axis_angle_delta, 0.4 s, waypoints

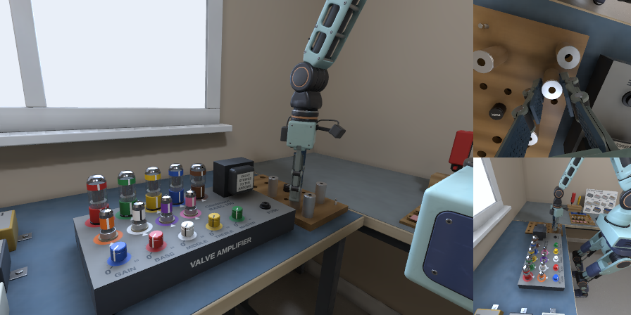R 422 -110 67, 0 1 -100, -52 85 0, 27. Base. Camera 51 382 297, 76 -60 -24, -61 -79 5

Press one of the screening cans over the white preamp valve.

position: 0.0 0.1 2.3; gripper: 1.4
base: 0.0 0.0 0.0
